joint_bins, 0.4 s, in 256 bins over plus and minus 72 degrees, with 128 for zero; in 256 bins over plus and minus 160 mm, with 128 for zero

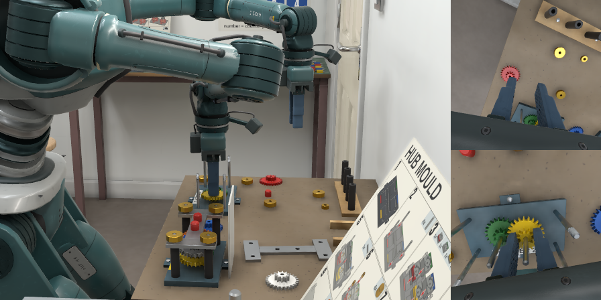R joints 79 3 -107 103 -105 76 -76, 308 59 39, 0 0 -100, -2 -100 0, 22. L joints 91 36 -96 94 -90 84 -121, 491 158 150, 0 0 -100, 2 -100 0, 28. Torso joints 392. Base. Camera 248 -1188 485, 6 96 -28, 100 -7 -1

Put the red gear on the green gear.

128 128 128 128 128 128 128 85 128 128 128 128 128 128 128 64 128 128 128 128
